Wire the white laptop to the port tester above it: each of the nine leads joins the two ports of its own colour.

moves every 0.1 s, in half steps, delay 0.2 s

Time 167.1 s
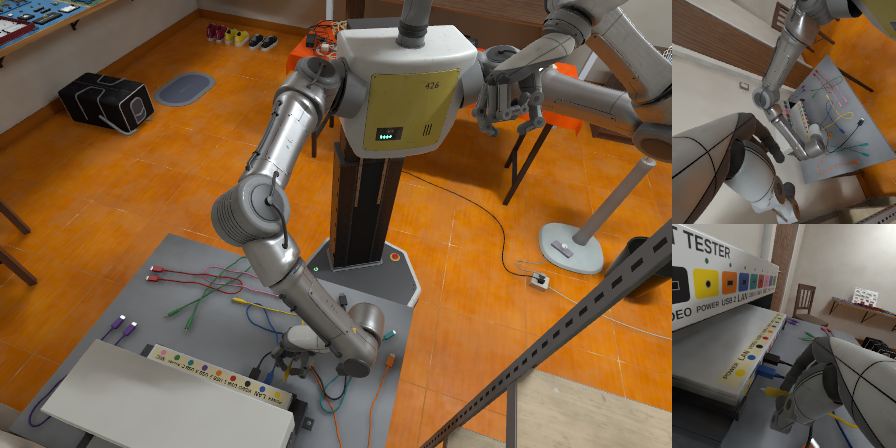C549 R478716325472591469409486539000t518541622i519562623m507548568r489547560e466614357 L571587378510586451599492507017t516472622i517426624m507453580r489457571e659593397

R496498480t500514495
R496496485t500514495
R497496492t500515494
R497498497t500515494
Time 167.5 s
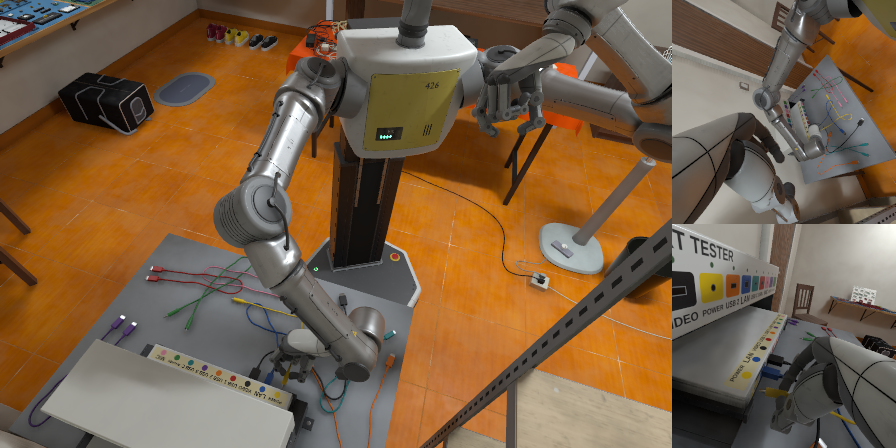C549 R478716323471590468410486541000t518541622i521562623m507548568r489547560e467615357 L571587378510586451599492507017t516472622i517426624m507453580r489457571e659593397

R496498498t500515494
R497498497t500514494
Rt500514495
R499500497t500514495
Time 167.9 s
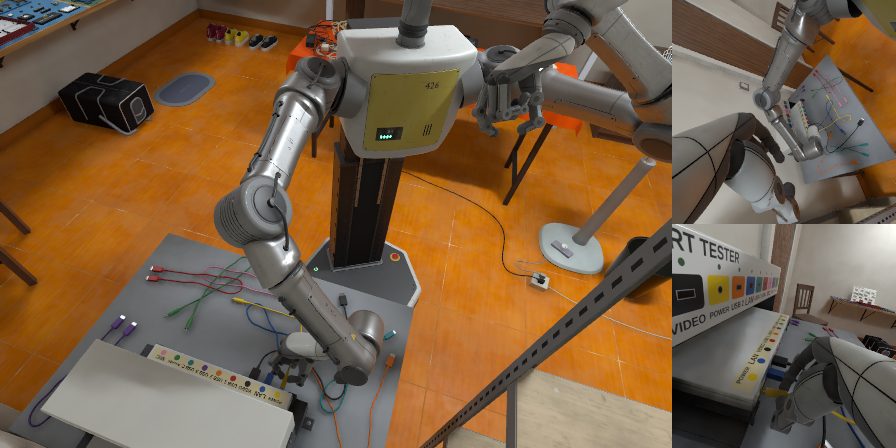C549 R477716321471590468410486541000t518541622i521562623m507548568r489547560e467615357 L571587378510586451599492507017t516472622i517426624m507453580r489457571e659593397

Rt500514495
Rt500514495
Rt500514495
Rt500514495
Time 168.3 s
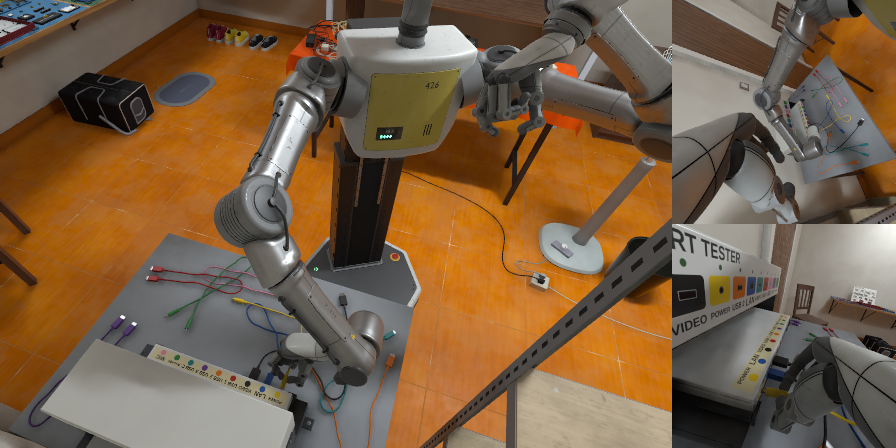C549 R477716321471590468410486541000t518541622i521562623m507548568r489547560e467615357 L571587378510586451599492507017t516472622i517426624m507453580r489457571e659593397

Rt502522490i503478486
R500498500t503529485i505473481
Rt503529484i505472480
R502498501t503529485
